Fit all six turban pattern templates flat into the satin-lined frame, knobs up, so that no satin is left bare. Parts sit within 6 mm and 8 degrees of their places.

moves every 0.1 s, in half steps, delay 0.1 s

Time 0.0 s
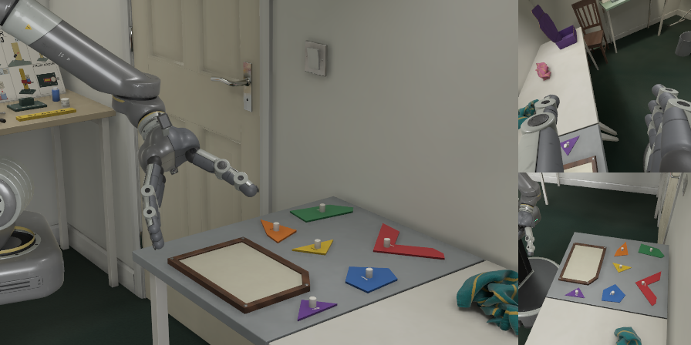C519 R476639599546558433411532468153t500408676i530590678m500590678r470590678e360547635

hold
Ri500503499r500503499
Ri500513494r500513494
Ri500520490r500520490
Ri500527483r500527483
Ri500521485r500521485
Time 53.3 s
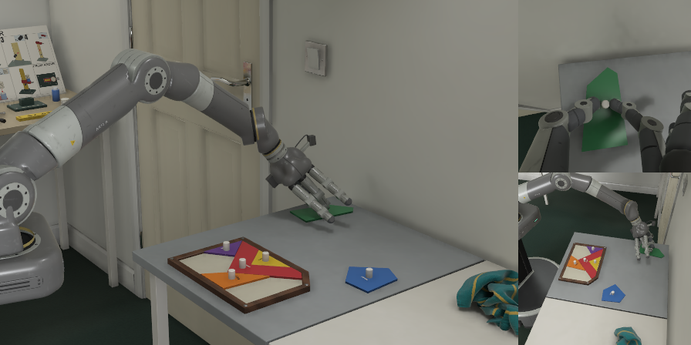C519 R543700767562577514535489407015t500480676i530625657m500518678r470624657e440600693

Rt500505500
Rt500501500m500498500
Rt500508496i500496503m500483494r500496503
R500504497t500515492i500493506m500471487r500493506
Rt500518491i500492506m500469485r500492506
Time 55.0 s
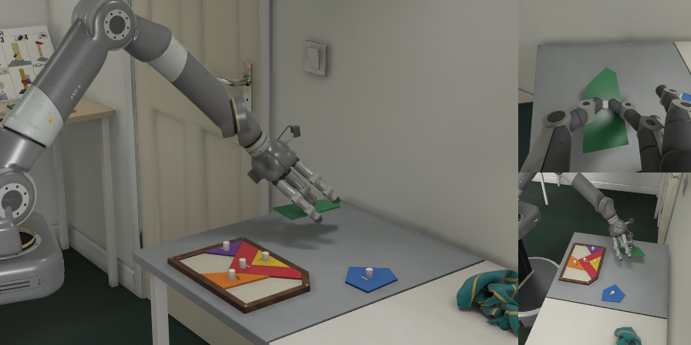C519 R530684730562577517539489409008t500485675i530595676m500516677r470595676e426570674

R463500398t500517492m500471485
R463500398499498501500t500519491m500468483
R463502398499496501500t500517493i500499500m500471486
R464502400500496500500t500511495i500497501m500479491r500498501e452484507
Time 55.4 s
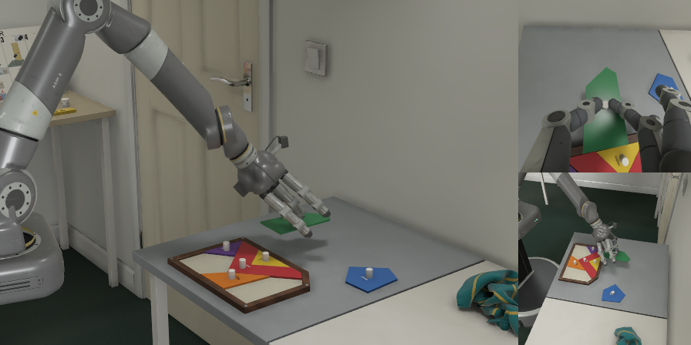C519 R522683707561577518542489410008t500485675i530595676m500516677r470594676e415561669

R464502402500496500500t500513494i500499500m500477489r500499501e460486501
R466500398t500515493m500474487
R464500397499498501500t500518492i500501500m500471485r500501500
R463502398499496501500t500520491m500468483
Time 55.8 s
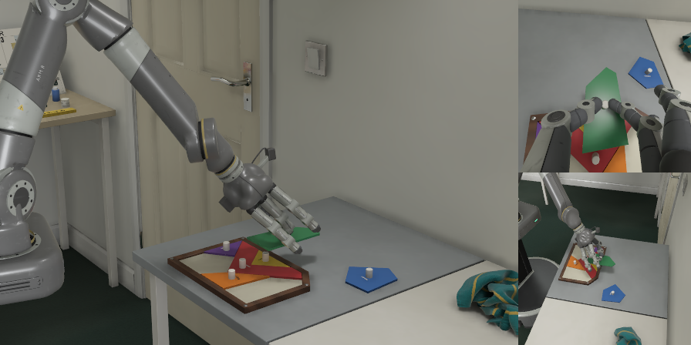C519 R514683685560577521544489411009t500484675i530593677m500516677r470594677e406558669

R464502400i500501500
R465502401500498500500
R469508411
R474518428499498501500
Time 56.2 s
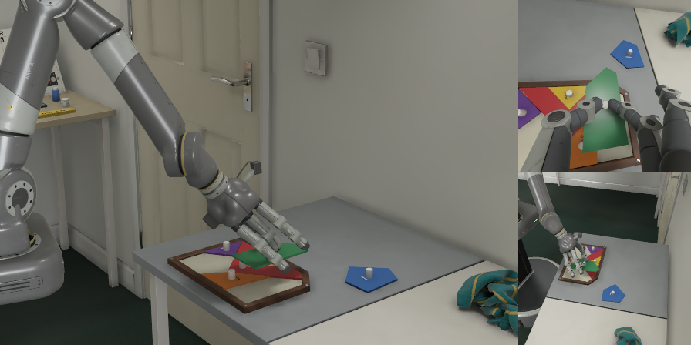C519 R506684664560577522547489412008t500484675i530594677m500516677r470594677e404554660

R483526453
R491530476
R498522489t500517492m500471485
R500512497t500512495i500498501m500479491r500498501
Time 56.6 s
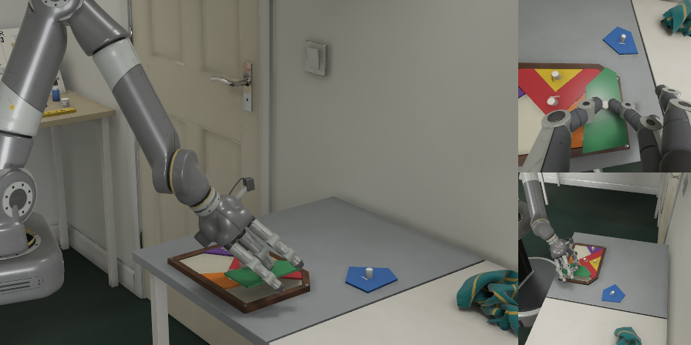C519 R503690654559577522547489413008t500484675i530594677m500516677r470594677e408555660

R500502500t500508497m500486494r500497501
R499498501500502500500i500499500r500499500
Rm500485494
R500500500i500501499r500502499
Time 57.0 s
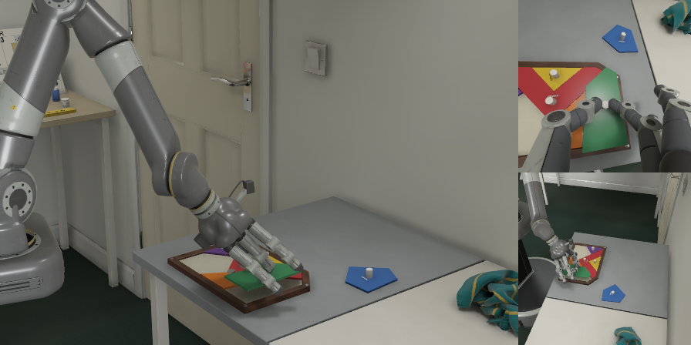C519 R503690654560577522547489412010t500484675i530593677m500516678r470592677e409556662

R500508500
R500520503499504499500
R500526503
R500526500497502500500
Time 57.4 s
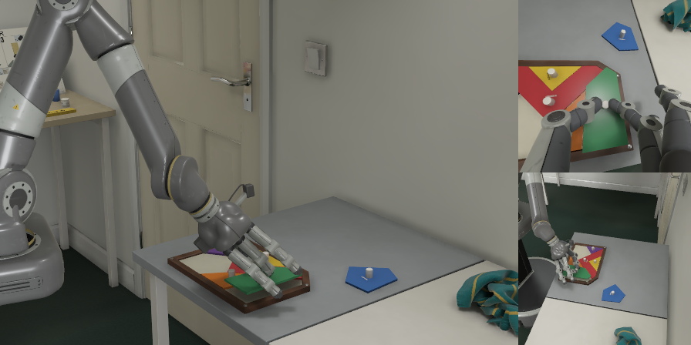C519 R503693655560577520545488412010t500484675i530594676m500516678r470594677e411558665

R500520497
R500514500
R499510501
R500508500
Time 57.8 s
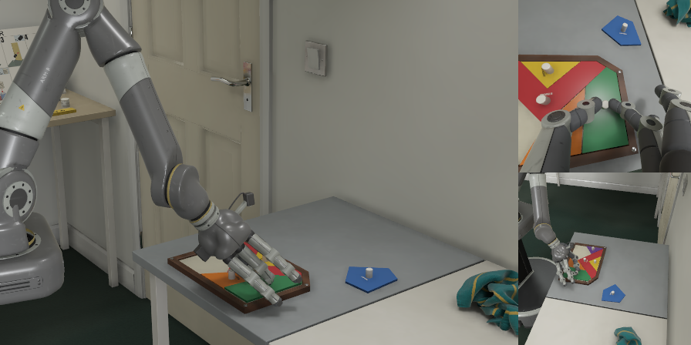C519 R503697655560577519545487411010t500484675i530594676m500516678r470594677e414561670

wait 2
Rt500507497i500501500m500487495
Rt500502499i500501500m500496498
R500500500t500499500i500499500m500501500
R500498500i500499500
R500496500t500498500m500501500
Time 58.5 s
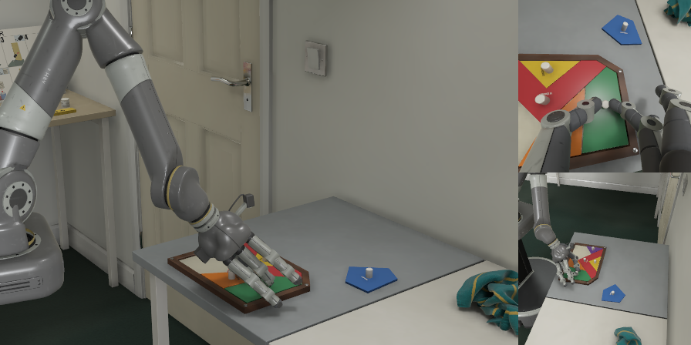C519 R503698655560577519545487411012t500483675i530594676m500518678r470594677e415562671

R500496500t500497500m500502500
R500494500t500490500i500509496m500508500r500509496
R500490500i500520489r500517491
R500476500i500520489m500505500r500520488
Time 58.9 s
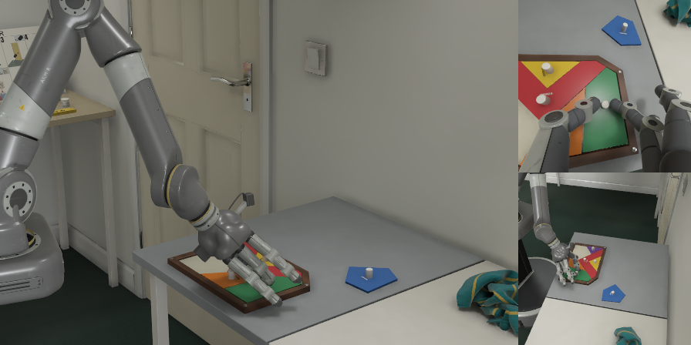C519 R503697655560577519545487412019t500479675i530596676m500521678r470596676e414561670

R504464502i500519487r500516489
R525454507500494500500i500512491r500514490
R553452510500486500500i500508493r500510492
R579466514500476500500i500505496
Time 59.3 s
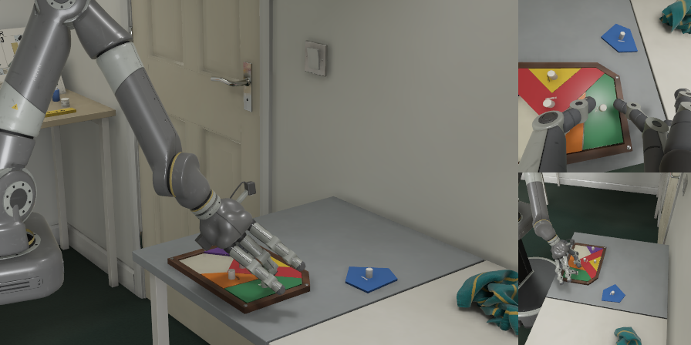C519 R507688656560577521548487413031t500472675i530621660m500526678r470621660e410556661

R593486518500468503500t500503500m500496500r500502498
R595498520500464503500t500504500m500495500
R597500519500464503500t500501500m500499500
R596500518501464501500t500504499i500499501m500493498r500502498
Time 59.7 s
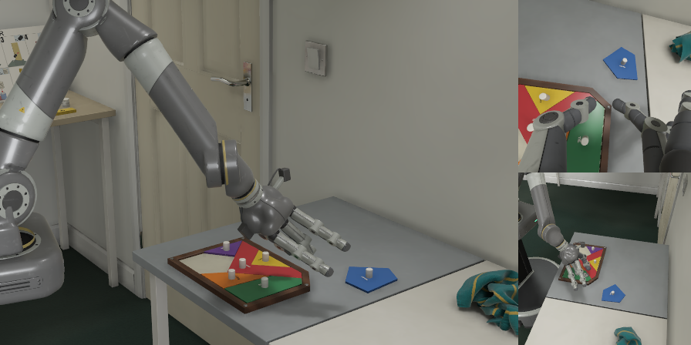C519 R524685660553578533565487425026t500474675i530625657m500523678r470621660e422561661

R594502519500464500500t500502500i500500499m500499500r500503497
R593502520500464500500t500503499i500499501m500494498r500502498
R590502520500466500500t500507498i500496504m500489496r500499501
R579506517500474500500t500500501i500502498m500499500r500503497
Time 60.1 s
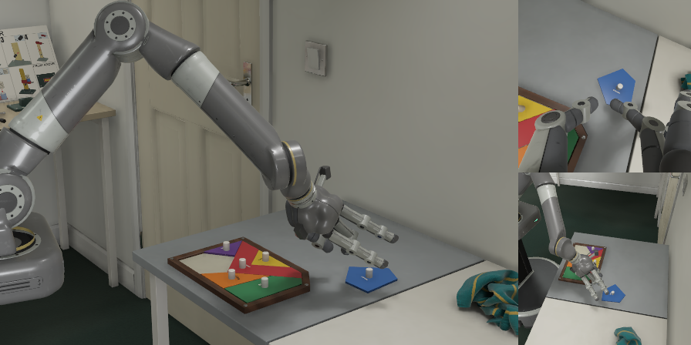C519 R545685665541579545583489445020t500477675i530622659m500519677r470621660e440574661

R563510515501482499500i500503497m500506502r500505496
R543512511501490499500m500508503
R527516505
R513510505
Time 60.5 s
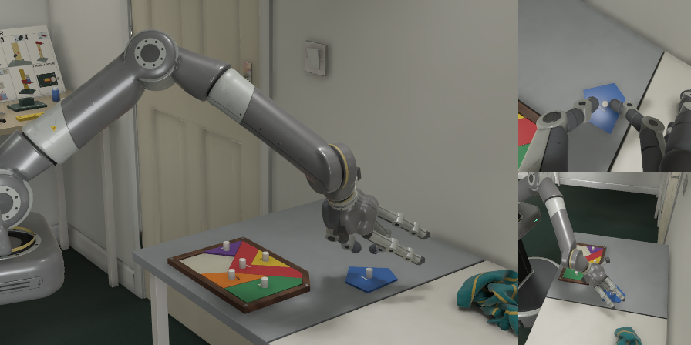C519 R559688668533580551590489459019t500478676i530624657m500520677r470623658e452586658

R503502503500500497500
hold
hold
R499524501
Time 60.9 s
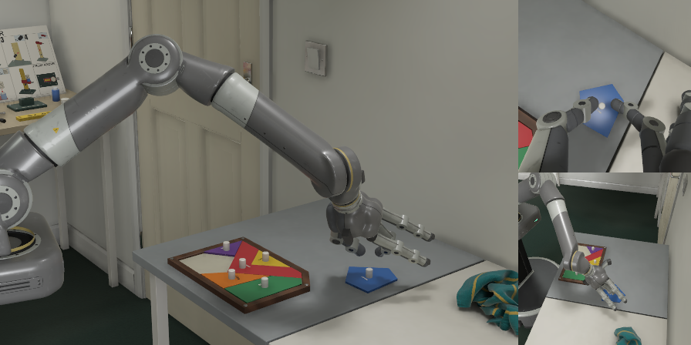C519 R560689668533579551590488459021t500477676i530625657m500521678r470625657e453588658

R499548501e515524505
R500550500e517526506
R501536499
R499520499
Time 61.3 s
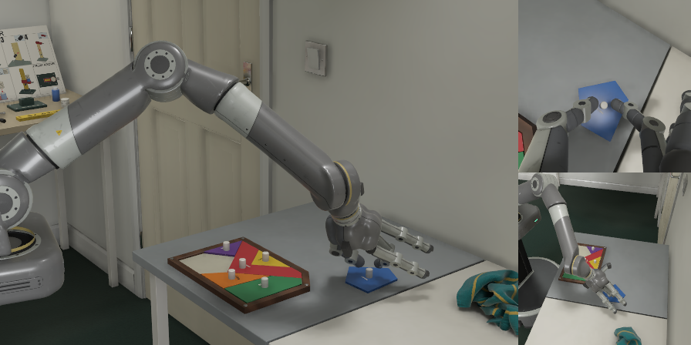C519 R560697668533579551590489459021t500477676i530625657m500521678r470625657e456591659

R500512500t500504500m500496500
R500504500t500505500
Rt500505500m500495500
R501504499t500505500m500495500
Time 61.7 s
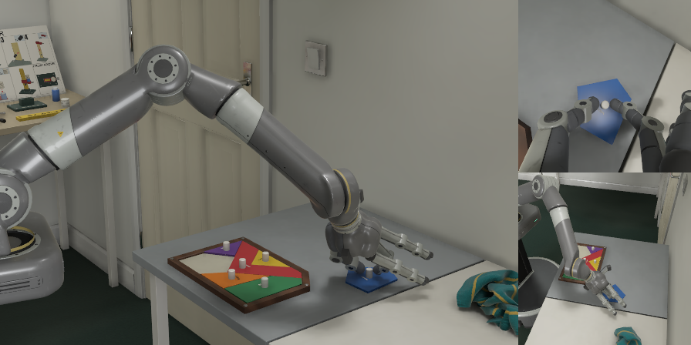C519 R560699668533579551590488459016t500480676i530625657m500519678r470625657e457593659

Rt500505500m500501500
Rt500504499i500499501m500494498r500499501
Rt500511495i500494505m500480492r500495504
Rt500518491i500493506m500468484r500493506
Rt500520490i500492506m500466482r500493506
